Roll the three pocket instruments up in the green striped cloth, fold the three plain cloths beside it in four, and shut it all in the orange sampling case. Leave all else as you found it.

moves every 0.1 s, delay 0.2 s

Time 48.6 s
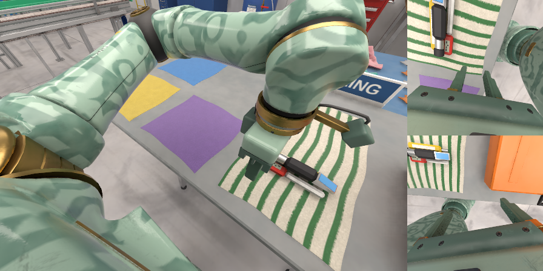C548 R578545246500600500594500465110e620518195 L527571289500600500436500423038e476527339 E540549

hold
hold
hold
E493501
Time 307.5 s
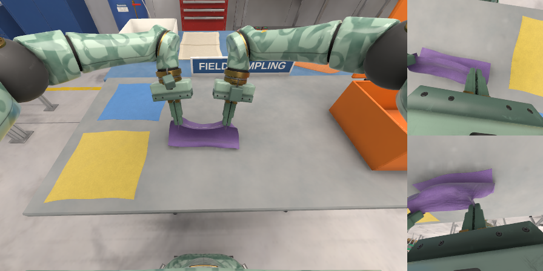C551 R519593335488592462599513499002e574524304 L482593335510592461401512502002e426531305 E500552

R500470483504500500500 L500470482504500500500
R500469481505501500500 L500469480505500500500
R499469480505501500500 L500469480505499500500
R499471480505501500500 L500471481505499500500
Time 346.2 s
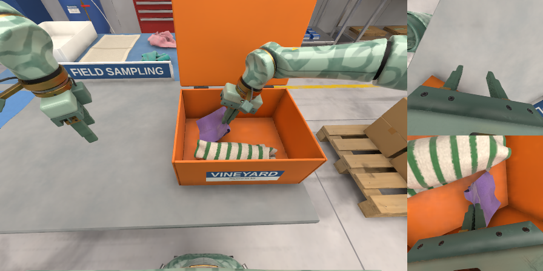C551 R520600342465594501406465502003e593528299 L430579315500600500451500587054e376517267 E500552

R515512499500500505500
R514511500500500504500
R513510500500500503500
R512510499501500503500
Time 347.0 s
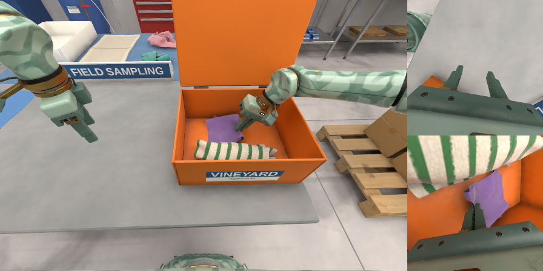C551 R532610342454589501411454501003e607539293 L430579315500600500451500587054e376517267 E500552

R502501499
hold
hold
R500499499500500500510
R501499500500500500521
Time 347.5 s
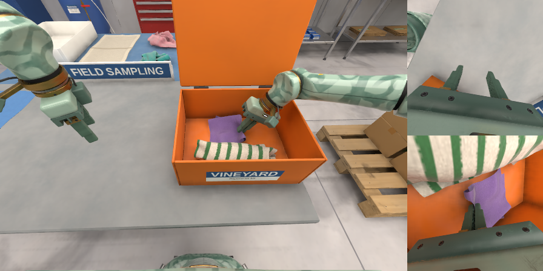C551 R533611342453588501412453501003e607539292 L430579315500600500451500587054e376517267 E500552

hold
R502498499500500500504
R504496499
R506493499500500499500
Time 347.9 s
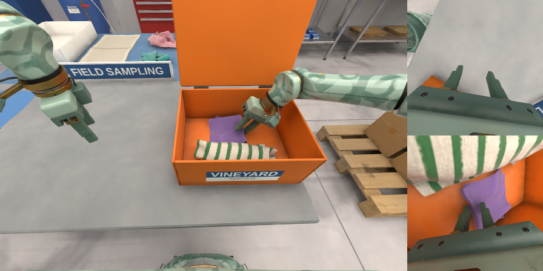C551 R534611342453588501412453501028e608539292 L430579315500600500451500587054e376517267 E500552

R508488499500500497500
R509485499500500496503e501484499
R507482500500500495500
R505480499500501494504
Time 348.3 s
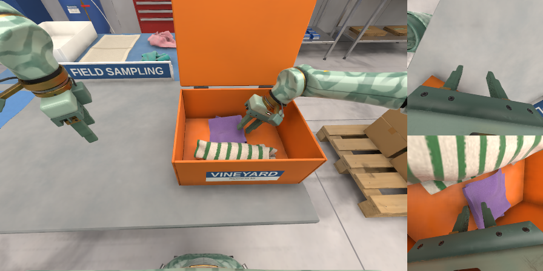C551 R537607342456590501410456501031e609535291 L430579315500600500451500587054e376517267 E500552

R504476499499502492500
R503473498499502491503
R502469497499503489500
R503469496498504488503
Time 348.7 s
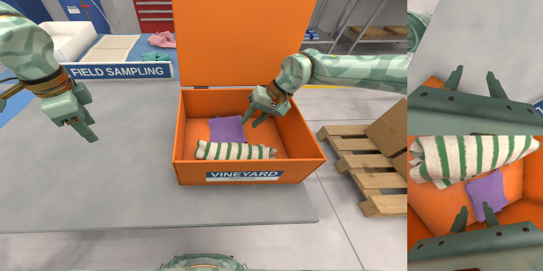C551 R539599342465594501407465503038e607527291 L430579315500600500451500587054e376517267 E500552

R503468495498505488500
R502469493498508489503
R500467490498511490500
R500466486498515492503
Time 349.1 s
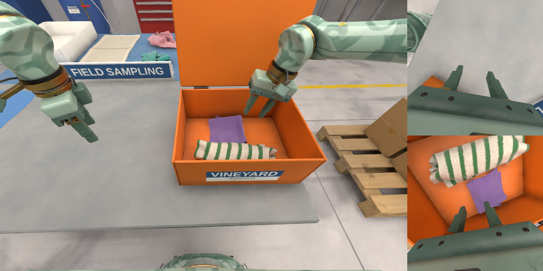C551 R540586340481598501402481510044e603515291 L430579315500600500451500587054e376517267 E500552

R499469483498517492500
R499472482498518492500
R499480483498517493500
R500487485499517495500
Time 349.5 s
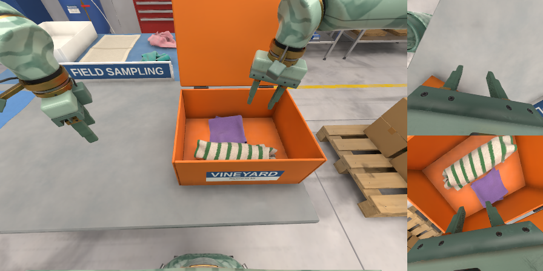C551 R540574335492600501405492529047e601507289 L430579315500600500451500587054e376517267 E500552

R501493486499517498500
R500495487499517500503e503494494
R500496488500518500500
R499497488500518500500
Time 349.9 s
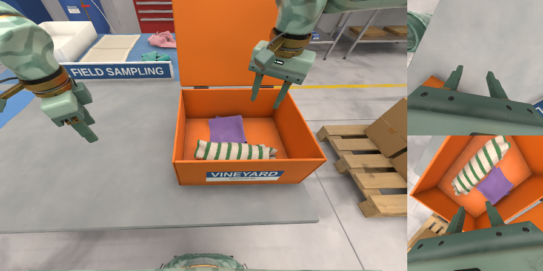C551 R540567328500600500417500555047e600501287 L430579315500600500451500587054e376517267 E500552

R499497488500516500500
R500498489499515501500
R500498491499513501500
R500498492500512500500
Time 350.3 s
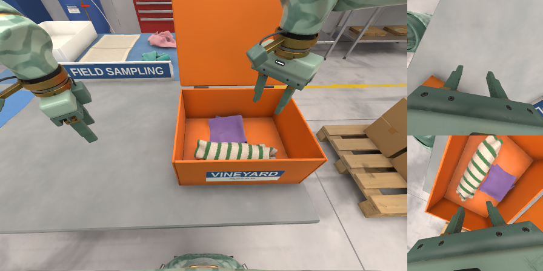C551 R540566323500600500433500574050e601500285 L430579315500600500451500587054e376517267 E500552

hold
R500499498500502500500
hold
hold
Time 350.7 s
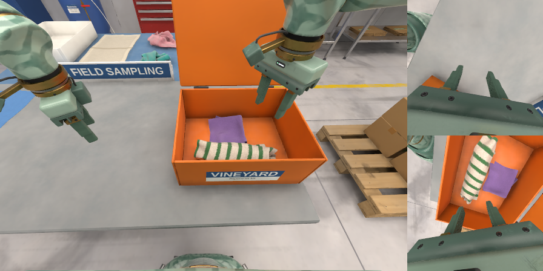C551 R540565320500600500444500583050e602499284 L430579315500600500451500587054e376517267 E500552

B500501500
B500504500
B500507500
B500511500
B501516500
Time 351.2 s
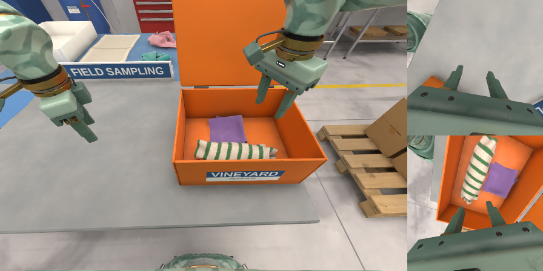C551 R540565320500600500444500583050e601499284 L430579315500600500451500587054e375517267 E500552

B501520499
B501524499
B501528500
B501531500
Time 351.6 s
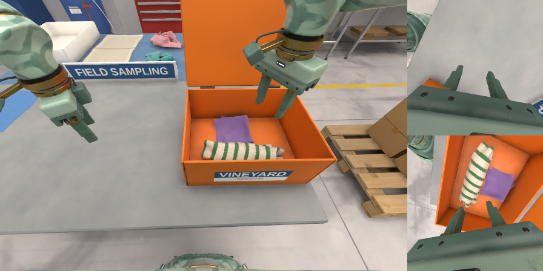C551 R540565320500600500444500583050e601499284 L430579315500600500451500587054e374517267 E500552

B501534499
B501538499
B502541499
B502545499
